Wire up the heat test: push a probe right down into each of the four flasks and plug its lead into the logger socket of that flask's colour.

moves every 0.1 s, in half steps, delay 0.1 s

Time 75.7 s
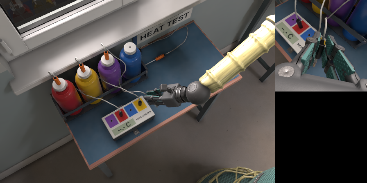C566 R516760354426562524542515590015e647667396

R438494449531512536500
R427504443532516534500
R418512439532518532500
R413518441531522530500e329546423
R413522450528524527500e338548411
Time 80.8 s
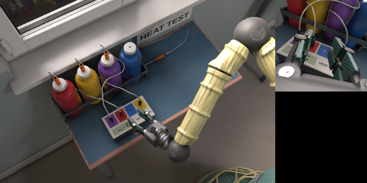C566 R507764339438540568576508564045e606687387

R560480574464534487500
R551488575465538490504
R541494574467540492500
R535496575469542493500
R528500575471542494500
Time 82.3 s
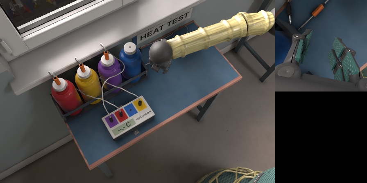C566 R530765402508597525583507445049e643708412

R515522577474540511500
R514524573478538512500
R512528566480534513500
R508524550486526511500
R505518533491516508500
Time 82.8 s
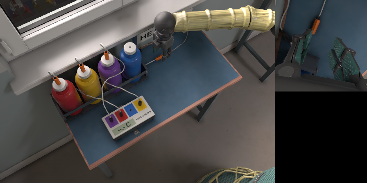C566 R533772420502600502559500420049e652717416

R502508515496508505500
hold
hold
hold
hold
hold
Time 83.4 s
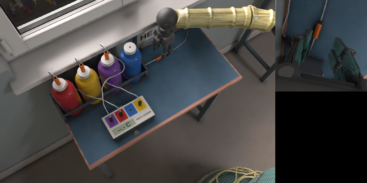C566 R534773422500600500556500417049e654719416

R499500498
hold
hold
hold
R502518509500504500482
R504542516500508500500
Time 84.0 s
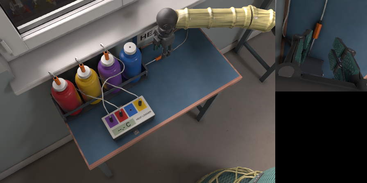C566 R533775423500600500556500417043e654719416

R505562520501508498500e499536504
R505568520501508498500e499540504
R504558514e501526502
R502540507499502502500
R502526501
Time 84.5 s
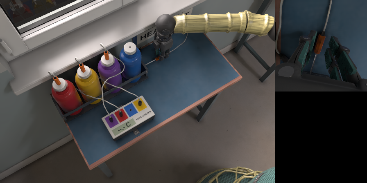C566 R534790427501600500551499414031e654727417

R500520500
R500512500
hold
hold
R501498498500500500469
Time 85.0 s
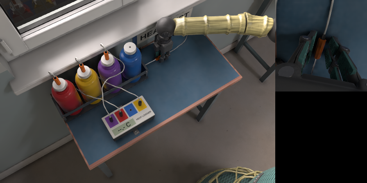C566 R535793427500600500551500414031e654728417

hold
hold
hold
R498500499
hold
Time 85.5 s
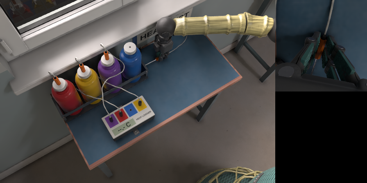C566 R535793427500600499551499414016e654728417

hold
R510476493502500499500
R523452486507496496500
R534426470514488496500
R539416453520482497500e537452500
R538412442525476499500e540454499
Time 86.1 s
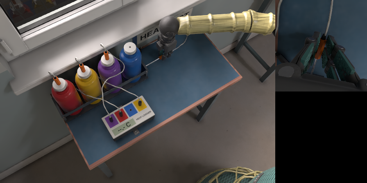C566 R540782423502600508556505417016e661719417

R535418435530470498500
R530426434529468500500
R525432434529468502500
R521438435528468504500
R518440437526468505500
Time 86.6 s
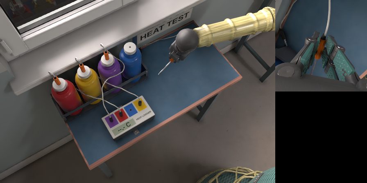C566 R549761405493594535576527441016e670707416

R518438437526466505500
R518434437526466503500e523472494
R518428439525466501500e517466490
R515422440526466497500e512456487
R513416441526466495500
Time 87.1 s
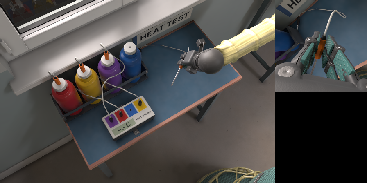C566 R555743388475582552588541477016e676696413

R513410441527468493500
R510404445528470491500
R510398445531472488500
R507394448534476485500e486430471
R503392453534478485500
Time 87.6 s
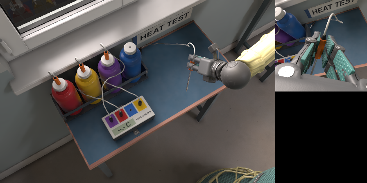C566 R558716373464568564593534515016e676678406

R497390460536482485500
R491392466539486488500
R472410481540488491500
R450428500542488493500
R422456523542490498500e462446458
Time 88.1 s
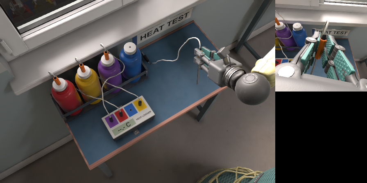C566 R554689364460547579591513538016e669660395

R403480539541490502500e454458466
R394502548534492504500
R396522557527492506500
R399536562523492507500
R401540561519494508500
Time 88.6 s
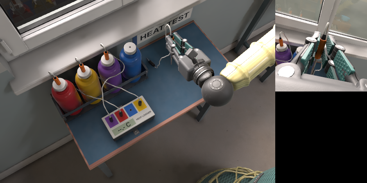C566 R528687377454519587588501547016e653657390

R401546561517494507500
R405550562515496506500
R414550558512496508500
R423546550508496507500
R443536540507496504500
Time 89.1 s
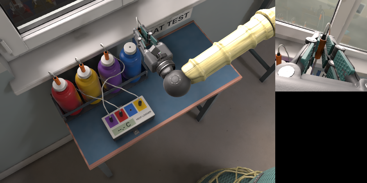C566 R502698392451504587587499549016e635666391

R461526526
R482514511501498502500
hold
hold
hold
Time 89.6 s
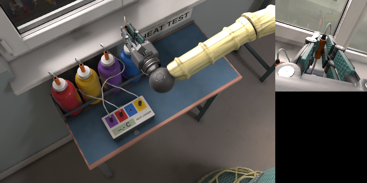C566 R495703397449500586586499551016e631669392

hold
R499502502
hold
hold
hold
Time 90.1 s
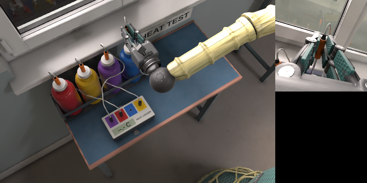C566 R495703397449501586586500551016e632670392

R507500504
R514502508
R514500508
R508500507
R503504503
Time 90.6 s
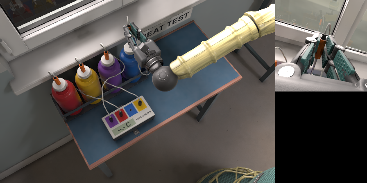C566 R498703399449501586586500551016e634670393

R499510502
R498516506
R498518506
R499520502
R501524498
